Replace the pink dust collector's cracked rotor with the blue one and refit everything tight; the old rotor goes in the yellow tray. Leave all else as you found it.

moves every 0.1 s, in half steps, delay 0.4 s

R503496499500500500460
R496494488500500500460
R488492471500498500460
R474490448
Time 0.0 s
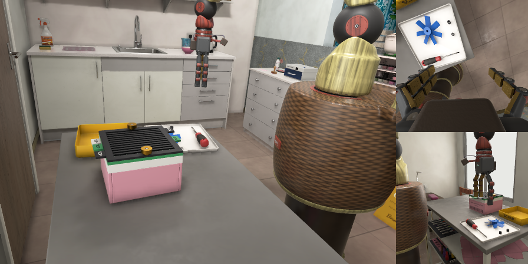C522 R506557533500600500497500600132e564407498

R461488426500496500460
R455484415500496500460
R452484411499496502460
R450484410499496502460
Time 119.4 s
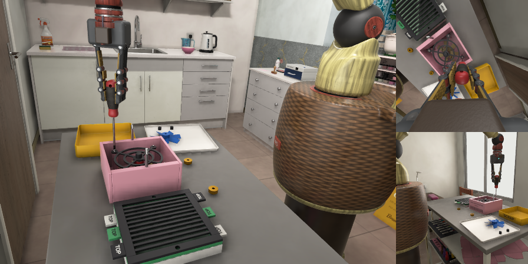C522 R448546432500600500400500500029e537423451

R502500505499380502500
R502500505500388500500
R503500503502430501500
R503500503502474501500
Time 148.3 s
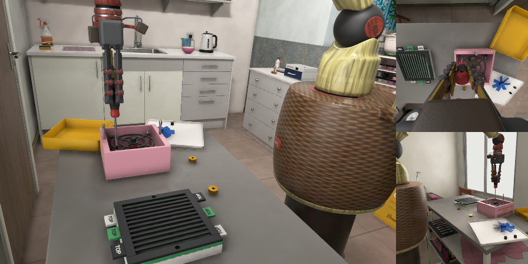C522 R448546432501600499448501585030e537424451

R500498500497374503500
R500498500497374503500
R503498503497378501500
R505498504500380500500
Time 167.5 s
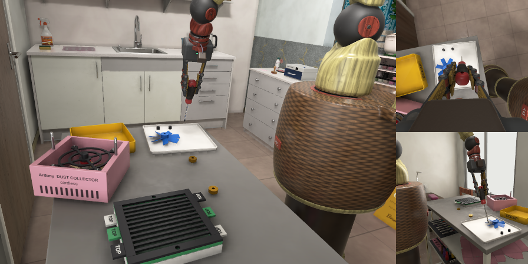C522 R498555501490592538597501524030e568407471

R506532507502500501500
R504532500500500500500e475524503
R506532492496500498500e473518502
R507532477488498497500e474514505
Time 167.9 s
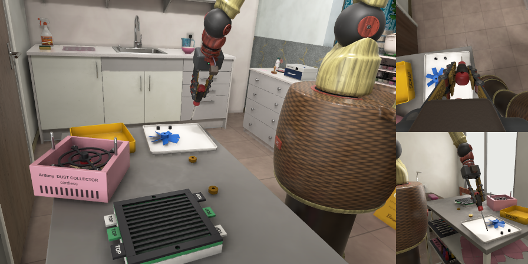C522 R505561510486587547596500528030e571411472

R513538464480500496500
R514546460474500494500
R513552464470500494500
R510556471470500494500
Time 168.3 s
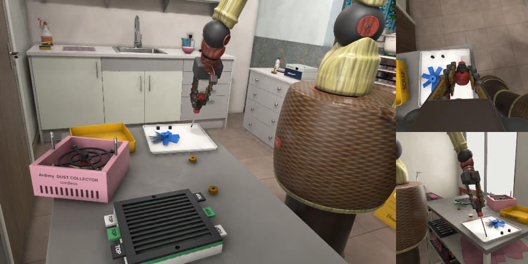C522 R505568509487588545596500528030e567416473

R509558478473500493500
R508558482473500493500
R506556485473500493500
R506548492476500495500
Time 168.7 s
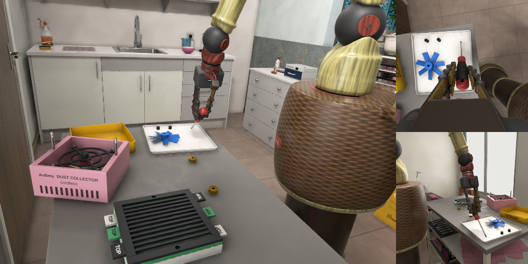C522 R508578500492596528596500528030e560417475

R503538497482500497500
R504530500486500498500
R504526500488500497500
R504516500
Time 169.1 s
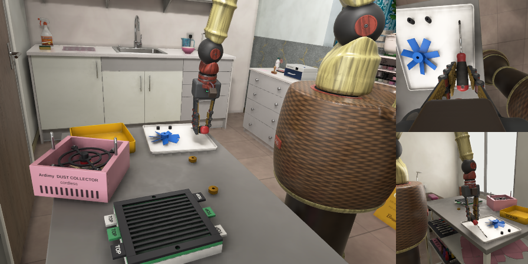C522 R509591496498600510596500528030e545422482

R502504501
hold
hold
R503498499499500502514
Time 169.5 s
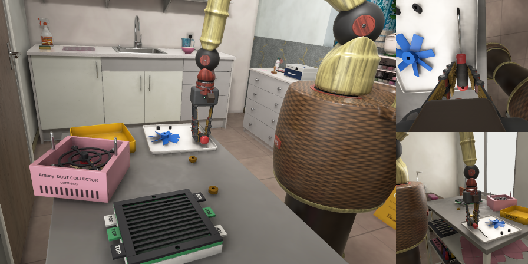C522 R510598495500600500596500528030e534426489

hold
hold
hold
hold
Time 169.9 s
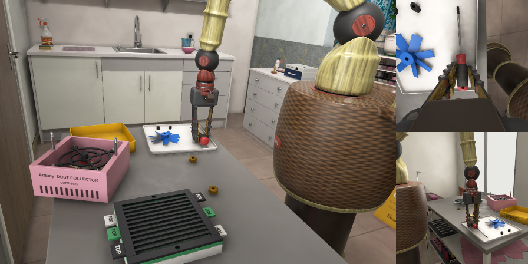C522 R510598495500600499596500528030e533427490

hold
hold
R502496501
hold
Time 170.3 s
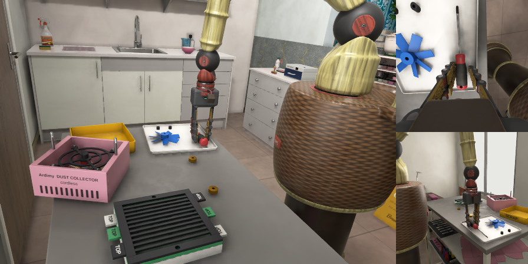C522 R510598495500600499596501528040e533427490

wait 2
R503478499
R503456499
R503438499500496500500
R501428498500490500479
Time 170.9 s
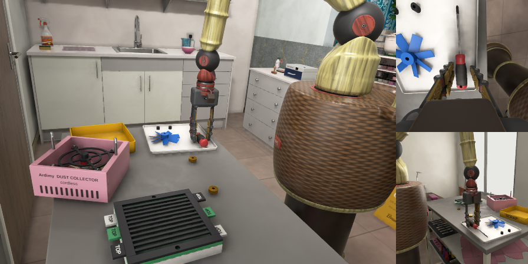C522 R510598495500600499596501528044e534427490

R494420493500480500500
R486418488500470500500
R470432479501466498500
R454450470501468498500
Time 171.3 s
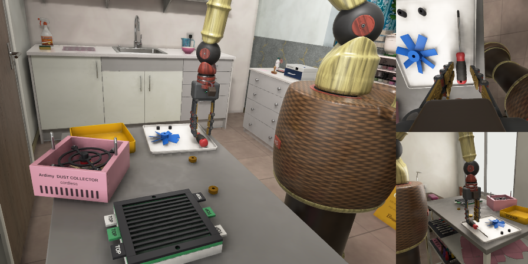C522 R510590495499600499596501529044e539420489

R434470456500468500500
R421484446500466500500
R414494441500466500500
R412498440497466501500
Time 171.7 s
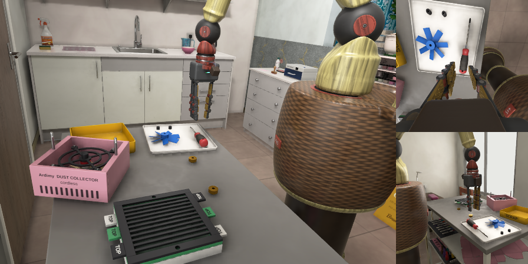C522 R506574493499600500588501547032e548409484

R412498440497466501500
R412496440499466502500
R412496440499466502500
R412498440499468502500
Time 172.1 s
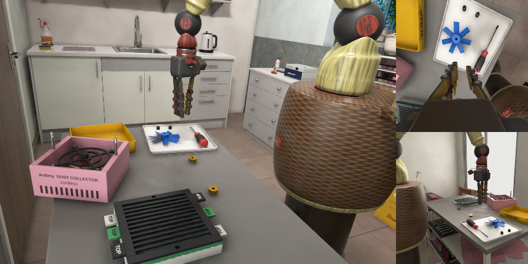C522 R490570481500600501573499568023e544411476

R410498441499468502500
R412498440499466502500
R411496442497466501500
R413496443497466501500
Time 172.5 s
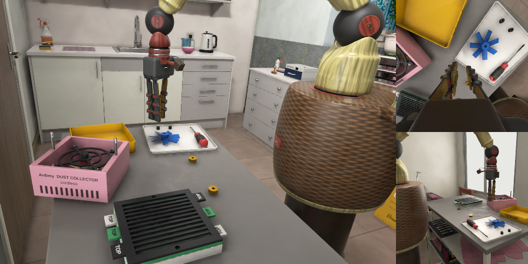C522 R470570468501600500553499585023e535418468

R419498445498468504500
R427498451498472504500
R445502465499478502500
R467508480499482502500
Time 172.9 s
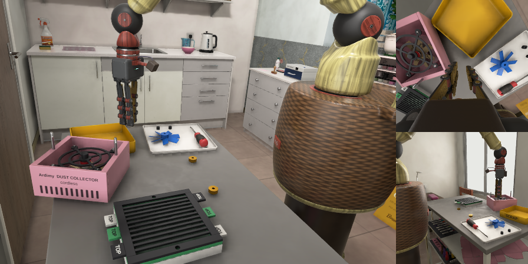C522 R451570454501600500531499595023e527428460

R486506492
hold
hold
hold
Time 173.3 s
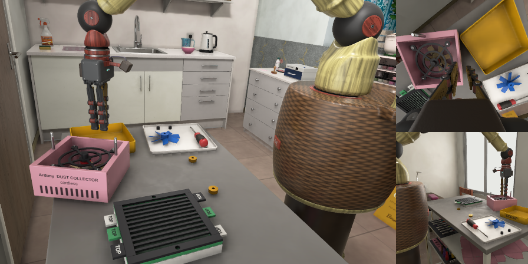C522 R435571442501600500510499600023e520439454

hold
hold
hold
R503496503
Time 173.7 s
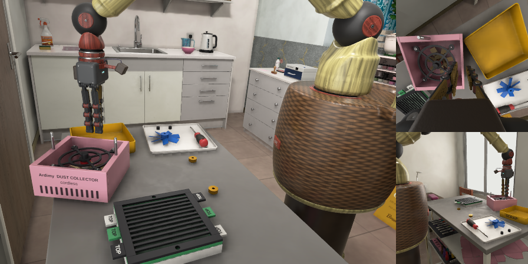C522 R433572441500600500506500600023e519441454

hold
R503496503
hold
hold
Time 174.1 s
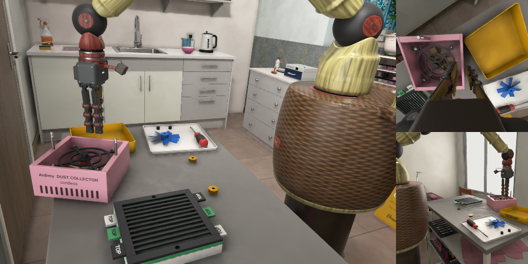C522 R433572441500600500506500600023e519441454

R501510503
R501524503
R503530503
R501526503
R501522503
R504520502
